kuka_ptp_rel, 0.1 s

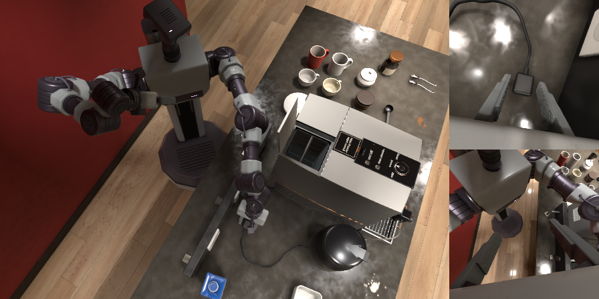R joints 147 33 -121 88 69 99 -38, 317 -91 439, -38 46 -80, 45 85 27, 97. L joints 104 4 -130 39 -54 40 -84, 732 110 34, 21 -20 -96, -68 -74 0, 50. Torso joints 671. Camera 905 -29 1268, -39 11 -91, 29 96 -1

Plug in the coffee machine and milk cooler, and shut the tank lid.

R: PTP_REL {A1 -3.74, A2 0.45, A3 -0.22, A4 -1.36, A5 -2.64, A6 -1.73, A7 1.25}
R: GRIP(88.6)
L: PTP_REL {A1 0.03, A2 0.09, A3 0.21, A4 0.25, A5 -0.05, A6 -0.29, A7 0.03}
L: GRIP(19.9)
